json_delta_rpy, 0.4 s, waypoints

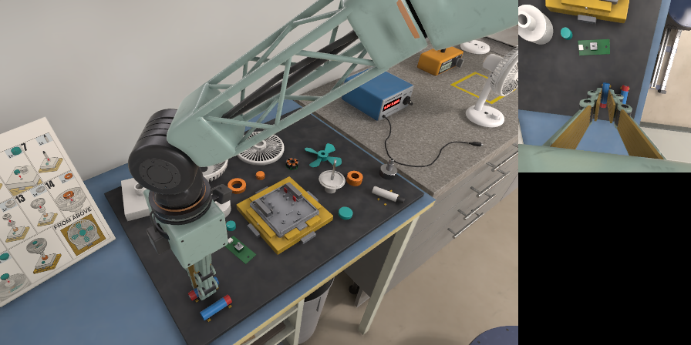R 742 -605 40, 0 0 -100, -1 100 0, 15. Camera 850 -235 689, -40 -60 -69, -82 57 -2

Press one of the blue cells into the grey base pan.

{"arm": {"position": {"x": -14.3, "y": -5.9, "z": 19.8}, "rotation": {"roll": -0.1, "pitch": 0.0, "yaw": -10.6}, "grip": 0.05}}
